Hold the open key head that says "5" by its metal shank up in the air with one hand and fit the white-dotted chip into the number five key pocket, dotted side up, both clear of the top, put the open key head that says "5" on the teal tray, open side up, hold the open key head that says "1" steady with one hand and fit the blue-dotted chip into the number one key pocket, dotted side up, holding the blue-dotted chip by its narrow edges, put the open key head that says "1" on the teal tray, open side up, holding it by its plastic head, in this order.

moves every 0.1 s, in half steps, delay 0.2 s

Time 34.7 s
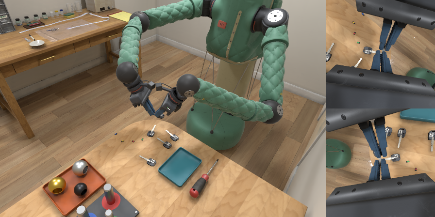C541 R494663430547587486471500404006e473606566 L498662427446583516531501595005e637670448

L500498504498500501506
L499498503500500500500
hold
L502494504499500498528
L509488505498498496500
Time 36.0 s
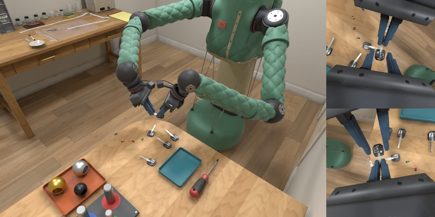C541 R494663430547587486471500404006e473606566 L501660428451586514529501596034e638668446

hold
L500504504499500503500
L497510504500500504500
L497512504500502504500
L499508503
hold
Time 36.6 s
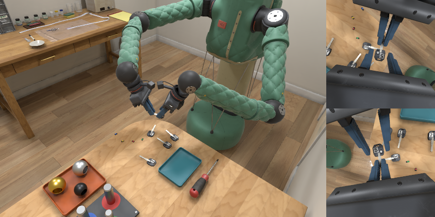C541 R494663430547587486471500404006e473606566 L501661428450585514529501596039e639669447

hold
L499498503500500500482
hold
hold
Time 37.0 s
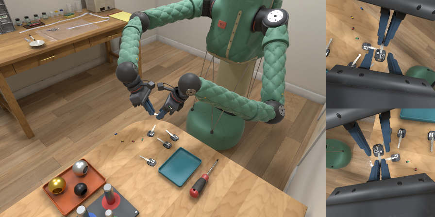C541 R494663430547587486471500404006e473606566 L501663428449585514530502595039e639670447

L502496504
hold
hold
hold
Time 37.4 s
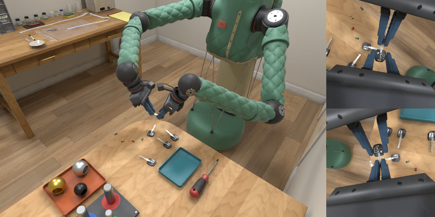C541 R494663430547587486471500404006e473606566 L501663428449585515530501595029e639670447

R500496504500500500510
R500496504500500500509
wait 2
R494494505500502500500
R480488510499504498500
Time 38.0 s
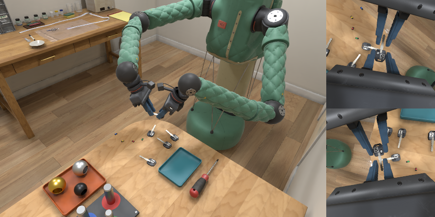C541 R494663430547587486471500404015e473606566 L501663428449585515530501595029e639671447

R470486521496510495500
R465490537494518492500e472514543
R470494552492524488500e458518565 L501486502
R477496558491526486500 L505470496500502500500e489484492
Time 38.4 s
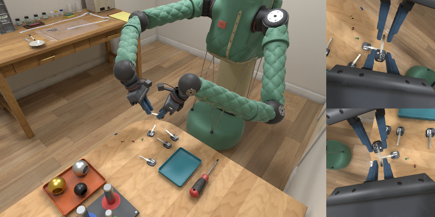C541 R490662432548586483467500405015e471606569 L501663428449585515530501595029e639671447

R481502558490528485503 L516474474500506500500
R485500556490528483500 L534490441499512498500
R484504559491526482500 L546512420499516498500
R483504561491524482500 L550520409498520496500
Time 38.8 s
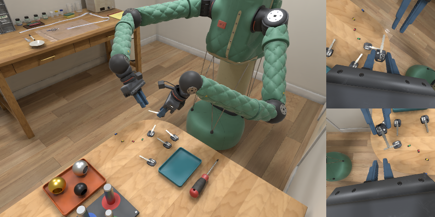C541 R484661443551580468450498414015e459609588 L502659426450585515532502595029e640668446

R489508547493518486500 L552522406498522496500
R502512513497508493500 L550520409499524498500
R509512491 L552520406499524498500
L553522403499522498500
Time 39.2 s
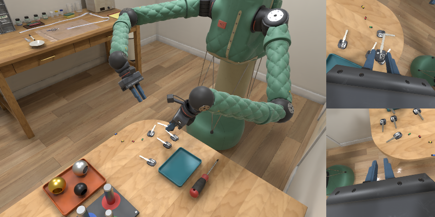C541 R481663454553571454435500424018e452614607 L512664407454586522545501589029e645663442

R502498499 L550520409499520498500
L548516415499518498500
R500494504 L540518432499512498500
R500496504500502500500 L527524456497506499500
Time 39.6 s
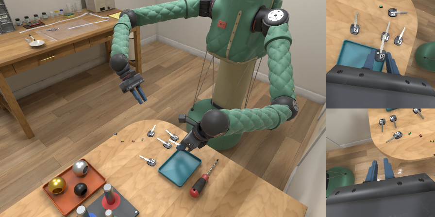C541 R482665453554571454435500424018e452616606 L523669386459586530560500580029e646657439

L511522481
L505510496
L501500502500500500500
hold
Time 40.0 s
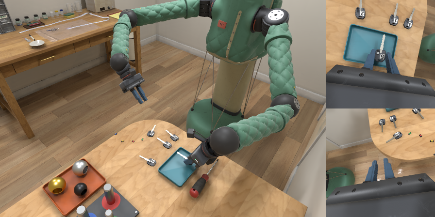C541 R482665453553571454434500425018e452616606 L529674376462587532565500576029e645654438

hold
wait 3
R497496504
hold
hold
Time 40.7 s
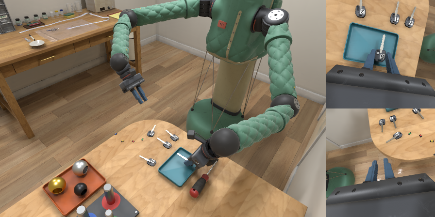C541 R482665453553571454434500425018e452616606 L529675375462587532565500576029e645654438

hold
L501508502
L502522504499502498500
L502526504
L499516503
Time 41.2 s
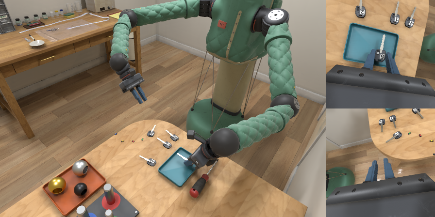C541 R482665453553571454434500425018e452616606 L529675375462587532565500576029e645655438

L499506503
L500498504498500501510
L502496504498500501507
L501496502
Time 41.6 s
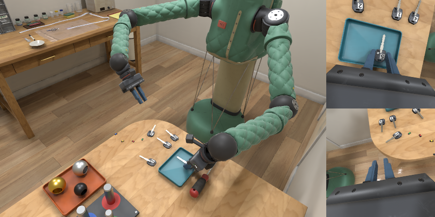C541 R482665453553571454434500425018e452616606 L529680375463587532565500576029e645656439

hold
hold
hold
hold
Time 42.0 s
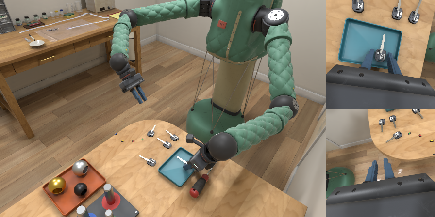C541 R482665453553571454434500425018e452616606 L529680375463587532565501576036e645656439

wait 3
L502478504502496499500
L496462506501492497500
R502496504 L468458517499484494500
L439470534499476489479
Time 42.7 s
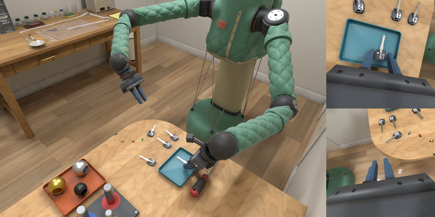C541 R482665453553571454434500425018e452616606 L529679376463587532565500576036e645656439

L417484544499468485500
R499498503 L410492548499460485500e425490514
L408496549499456485500
L412496547499454485500
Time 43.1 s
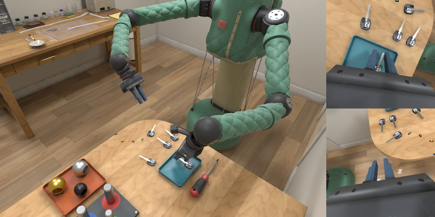C541 R482665453553571454434500425018e452616606 L516673382465590524547495588015e638654440

L411496550498452486500
R501496502 L411494550496450487500
L411498550497450488500
L408496549496448491500
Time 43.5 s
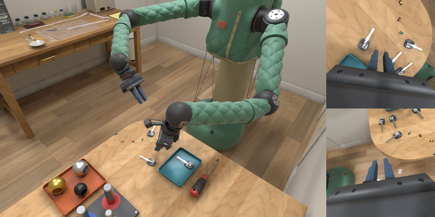C541 R482665453553571454434500425018e452616606 L496673392469594512514492599015e624653443

L410496548495448494500
L408496549495450494500
L410498548496454495500
L413498546495458498500
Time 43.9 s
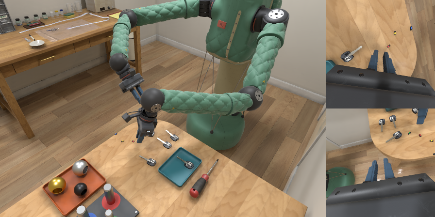C541 R482665453553571454434500425018e452616606 L477673402473596498475495597015e607651450

L416502547495462498500e404466555
L422506545496470500500
L442510532496482500500
L465514519498492501500
